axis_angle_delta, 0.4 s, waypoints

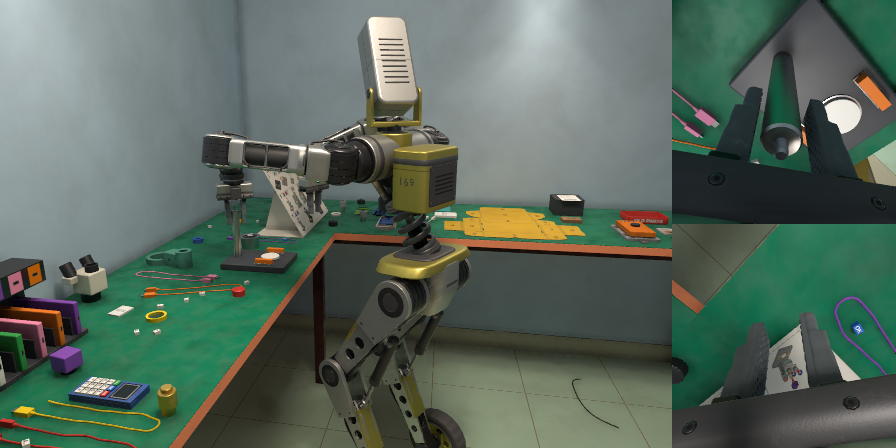R 473 -115 116, 0 0 -100, 0 100 0, 26. L 485 229 143, 0 0 -100, -48 -88 0, 35. Base. Camera -784 1147 540, 65 -71 -26, -74 -67 -1

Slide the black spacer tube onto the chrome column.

left position: 0.0 0.0 2.9
base: 0.0 0.0 0.0
